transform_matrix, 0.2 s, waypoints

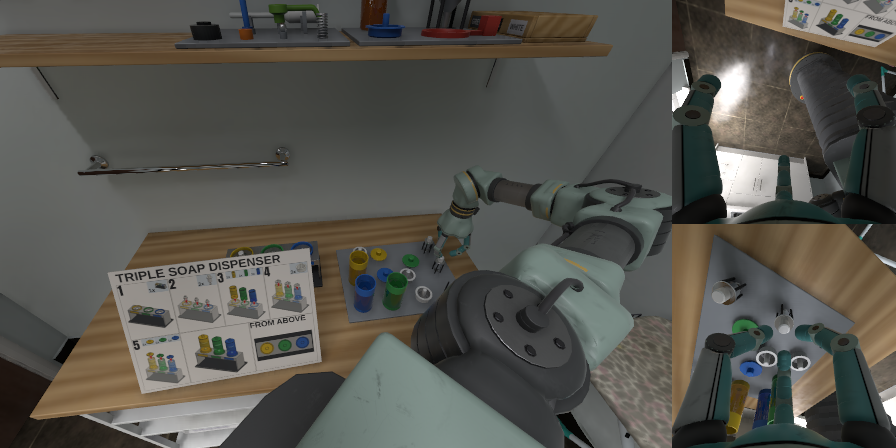R 171 -694 111, 0 0 -100, -74 68 0, 30, tips 0 -23 147, 20 12 147, -20 12 147. L 430 141 483, 0 0 -100, 0 -100 0, 142, tips 0 82 147, 71 -41 147, -71 -41 147. Base. Head -50 41. Camera 78 -67 694, 48 -57 -66, -76 -65 0
right matrix: -0.676 -0.737 0.003 0.171 -0.737 0.676 0.002 -0.694 -0.004 -0.001 -1.000 0.111; gripper: 0.030; thumb: 0.000 -0.023 0.147; index: 0.020 0.012 0.147; middle: -0.020 0.012 0.147
left matrix: 1.000 0.001 -0.002 0.430 0.001 -1.000 0.001 0.141 -0.002 -0.001 -1.000 0.483; gripper: 0.142; thumb: 0.000 0.082 0.147; index: 0.071 -0.041 0.147; middle: -0.071 -0.041 0.147
base: 0.000 0.000 0.000
head: -0.867 0.721

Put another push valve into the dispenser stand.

right matrix: -0.675 -0.738 0.006 0.174 -0.738 0.675 0.000 -0.694 -0.005 -0.004 -1.000 0.095; index: 0.020 0.011 0.147
left matrix: 1.000 0.001 -0.001 0.429 0.001 -1.000 0.000 0.141 -0.001 0.000 -1.000 0.483
head: -0.849 0.720
